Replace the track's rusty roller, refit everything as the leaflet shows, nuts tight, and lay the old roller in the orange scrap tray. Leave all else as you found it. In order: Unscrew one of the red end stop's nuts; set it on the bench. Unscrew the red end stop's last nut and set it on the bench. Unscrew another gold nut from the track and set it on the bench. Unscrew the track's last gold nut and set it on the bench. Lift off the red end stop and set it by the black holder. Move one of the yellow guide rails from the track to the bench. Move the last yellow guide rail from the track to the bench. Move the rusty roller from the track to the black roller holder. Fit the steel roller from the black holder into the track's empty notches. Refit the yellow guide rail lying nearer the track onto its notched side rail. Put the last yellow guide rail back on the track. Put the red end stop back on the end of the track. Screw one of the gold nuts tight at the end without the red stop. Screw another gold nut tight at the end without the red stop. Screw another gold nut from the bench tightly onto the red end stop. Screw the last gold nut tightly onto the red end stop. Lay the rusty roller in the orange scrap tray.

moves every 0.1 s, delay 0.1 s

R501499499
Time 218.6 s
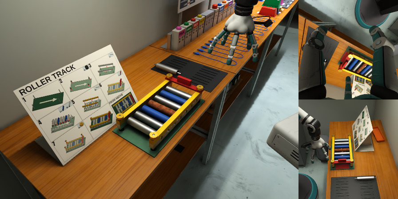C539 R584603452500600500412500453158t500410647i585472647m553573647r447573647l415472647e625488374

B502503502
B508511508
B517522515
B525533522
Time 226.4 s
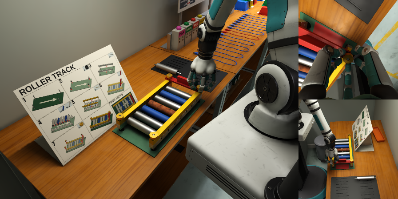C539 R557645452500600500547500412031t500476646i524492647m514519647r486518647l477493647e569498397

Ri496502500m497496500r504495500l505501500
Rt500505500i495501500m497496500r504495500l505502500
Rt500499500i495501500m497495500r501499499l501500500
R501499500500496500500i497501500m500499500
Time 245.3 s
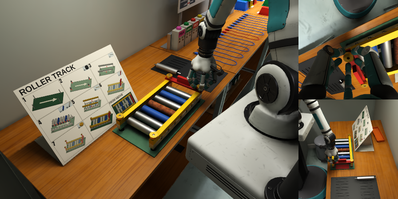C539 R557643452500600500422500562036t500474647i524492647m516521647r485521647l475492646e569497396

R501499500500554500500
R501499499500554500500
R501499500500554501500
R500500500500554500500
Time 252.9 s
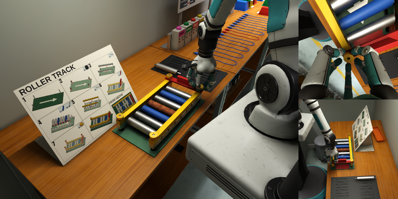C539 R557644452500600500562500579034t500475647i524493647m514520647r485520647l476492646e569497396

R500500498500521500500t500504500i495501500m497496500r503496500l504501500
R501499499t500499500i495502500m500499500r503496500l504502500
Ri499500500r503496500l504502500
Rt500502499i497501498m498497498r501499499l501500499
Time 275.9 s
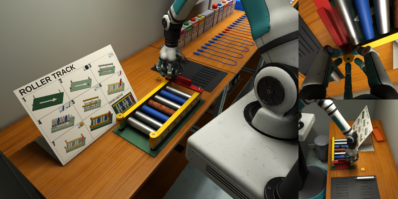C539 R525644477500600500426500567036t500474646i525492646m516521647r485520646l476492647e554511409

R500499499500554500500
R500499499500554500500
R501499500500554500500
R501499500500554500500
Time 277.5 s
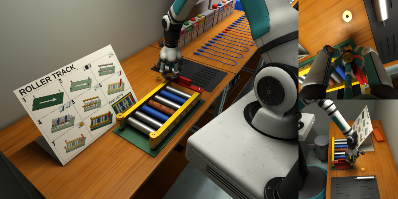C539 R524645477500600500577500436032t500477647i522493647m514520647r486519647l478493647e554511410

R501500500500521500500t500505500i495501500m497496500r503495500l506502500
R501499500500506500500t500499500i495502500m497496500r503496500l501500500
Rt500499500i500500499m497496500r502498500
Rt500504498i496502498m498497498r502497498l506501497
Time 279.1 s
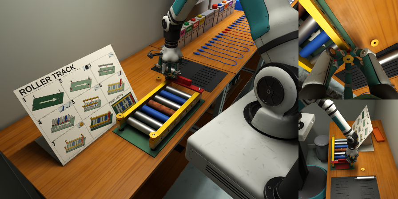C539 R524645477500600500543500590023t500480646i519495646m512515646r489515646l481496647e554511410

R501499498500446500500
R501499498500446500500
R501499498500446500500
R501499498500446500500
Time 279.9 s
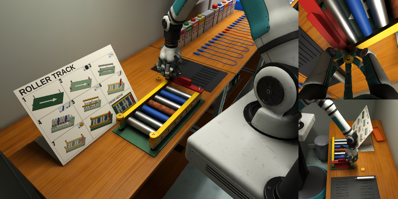C539 R524645477500600500408500540023t500480646i519495646m511516646r489515647l481496647e554511410

R501499499500446500500
R502499499500446500500
R502498499500446500500
R501498499500446500500
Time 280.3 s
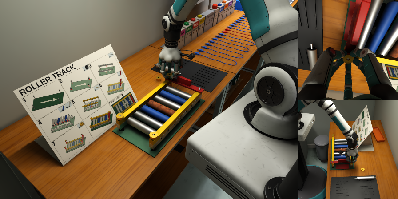C539 R524645477500600500408500462023t500480646i519495646m511516646r489516646l481496647e554511410

R501499499500446500500
R502498499500446500500
R502498499500446500500t500507496i488501494m493492495r508492494l512503494
R502499499500446500500t500502499i497500499m498497499r503497499l504501499
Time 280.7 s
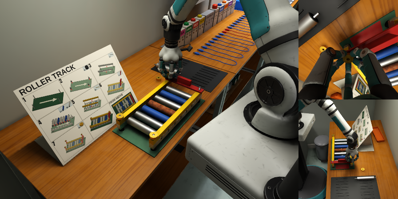C539 R524645477500600500463500407023t500480646i519495646m511516646r489516646l481496647e554511410

R501498499500448500500t500499500i501500500m501500500r500501500l499500500
R501499499500466500500m501501500
R501499499500487500500r500501499
Rt500499499i501500499m500501499l500500499
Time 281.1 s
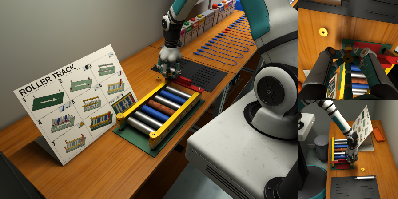C539 R524644477500600500512500401027t500478647i521495647m512517647r488517647l479495648e554511410

Rt500497500i503498500m502503500r499503500l497499500
Rt500495500i505497500m504505500r497505500l495498499
Rt500496500i504497500m505506500r497504500l496497499
R501499499500515500500t500498500i502499500m505506501r498502500
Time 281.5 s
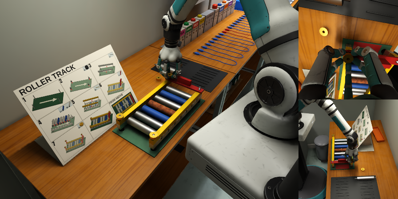C539 R524644477500600500512500401033t500474647i525493646m513518645r486521646l475493647e554511410

R502500499500537500500i500499500m505506502l500499500
R502500499500551500500m505506502
R501498500501554500500m501501501
R500497500501554500500m499498500
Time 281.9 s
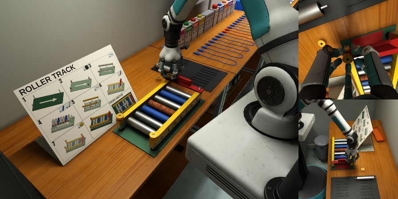C539 R525644477500600500450500414039t500474647i525492646m518524647r485521646l475492647e554511410

R500497499500554500500m498497500
R501497499500554500500
R501499498500554500500i503503501m499499500
R501499497500554500500i505502502
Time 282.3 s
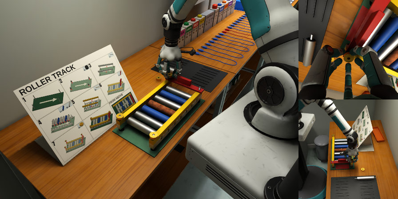C539 R524643477500600500403500476037t500474647i523492646m516521647r485521646l475492647e554510409

R501499499500555500500i502501501
R501499500500555500500
R500500500500554500500
R500499500500554500500
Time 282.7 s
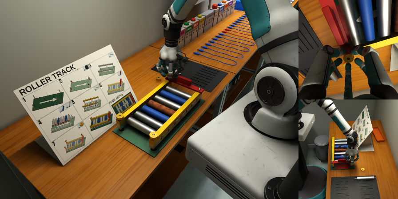C539 R524643477500600500415500553037t500474647i525492647m516521647r485521646l475492647e554511409

R501499499500554500500
R501499499500554500500
R501499499500554500500
R501499500501554500500
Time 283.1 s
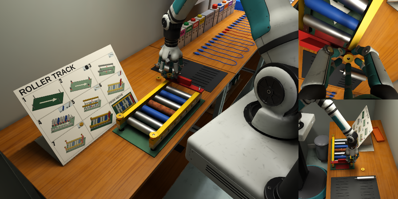C539 R524643477500600499479501598037t500474647i525492647m516521647r485521646l475492647e554511409

R501499500501554500500
R501499499500554500500
R501500498500554500500l499498500
R501500498500554500500l498497501
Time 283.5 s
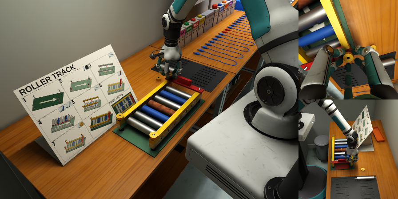C539 R524644477501600500564500577037t500474647i525492647m516521647r485521646l476493646e554511409

R501499499500554501500
R501499500501554500500
R501499500501554500500
R500500499500554500500
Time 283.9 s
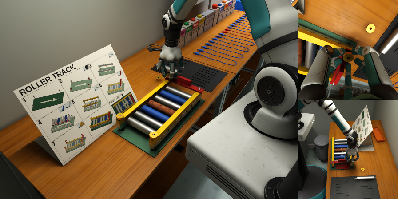C539 R524643477500600500598500518036t500474647i525492647m516521647r486521646l475491647e554510409

R501500499500554500500l500501500
R501502498500554500500t500503500i497500500m498498500r499498501l503501500
R501502498500554500500t500505500i495501500m497496500r501497501l505502500
R501501499500549500500t500505500i495501500m497496500l505502500
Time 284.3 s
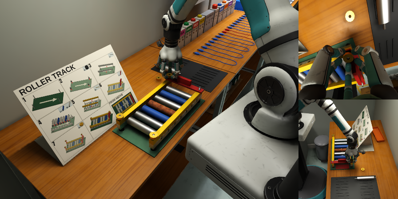C539 R524644477500600500581499442032t500476647i523493647m514520647r486519647l477492647e554511410

R501500500501530500500t500505500i494502500m497496500r503496500l505502500
Rt500501500i494502500m497496500r503495500l506502500
R501499499500501500500i497501500m497495500r503496500l501500500
Rt500504498i496501497m498497498r502497498l505501497
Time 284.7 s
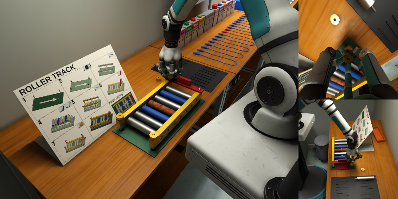C539 R524644477500600500563500422026t500478647i520493648m512517648r489516648l480494648e554511409

R501500500t500509496i490503494m494493495r505493495l510503494
R501500500500495500500t500513494i484506491m491489491r508489492l516505491
R501499500500476500500i484506491m490487491r509488491l517505491
R501499499500456500500i484505491
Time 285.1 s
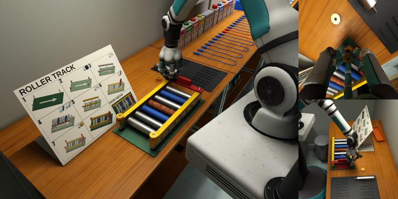C539 R524645477500600500574500433023t500480647i519495647m511516646r489515646l480493647e554511410

R501498499500447501500i484503492m492487492l517506491
R501498499500446501500l516506491
R501498499500446500500
R500498499500446500500
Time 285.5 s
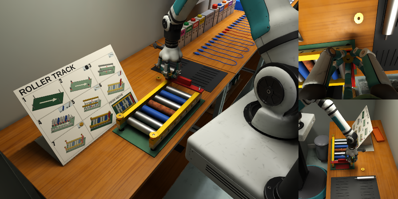C539 R525645477500600500600500505023t500480647i519494647m511516646r489515646l481494647e554511410

R500499499500446500500
R501498499500446500500
R501498499500446500500
R501499499500446500500
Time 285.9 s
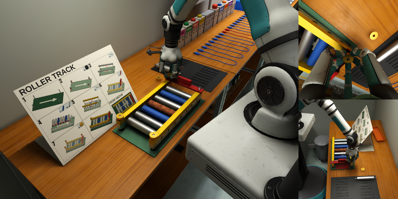C539 R524644477500600500558500581023t500480647i519494647m512516646r489515646l481494647e554511410

R501498498500446500500
R501498498500446500500
R501499498500446500500i483502491
R501498498500446500500
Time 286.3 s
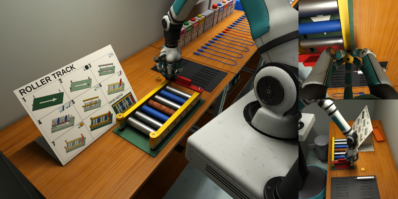C539 R524644477500600500492500600023t500480646i519495647m512516647r489515646l481494647e554511409

R501498498500446500500
R501498499500446500500
R501498499500446499500
R501498499500446499500
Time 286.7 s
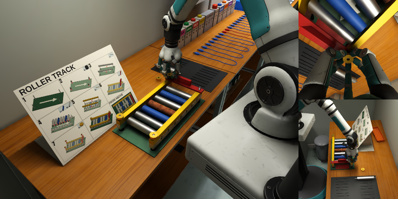C539 R524644477500600500417500556023t500480646i519495647m512516647r489515646l481494647e554511409

R501498498500445500500
R502498499500445500500
R502498499500446500500
R501498499500446500500
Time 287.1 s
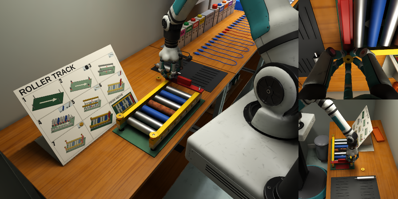C539 R524644477500600500401500489024t500480646i519495647m511516647r489515646l480494647e554511409

R501498499500446500500
R502498499500446500500m492486492r510488492l515506492
R502498499500446500500
R501498499500446500500t500510495i485502492m492487492r509489493l514506492
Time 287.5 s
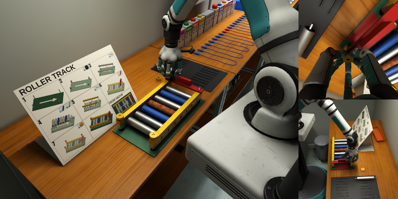C539 R524644477500600500439500421023t500480646i518494647m512516646r489515646l480494647e554511409

R501498499500446500500t500504498i493501497m496494497r504495497l507502497
R502498499500446500500t500500499i500501500m500501500r499500500l500499500
R501498499500458500500t500499500i501500500
R501499499500479500500m501501500r500501500l500500499
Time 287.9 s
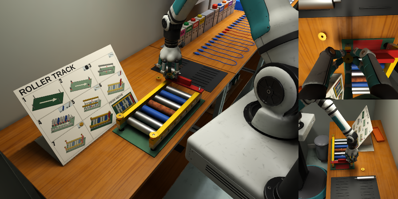C539 R524644477500600500508500400026t500478647i520495647m512517647r487516647l479493647e554511409

Rt500499500i501499500l500501500
Rt500499500i501499500m502501500r500502500l498501500
Rt500495499i505497499m503504499r498505499l496500499
Rt500496500m503504500l496499499
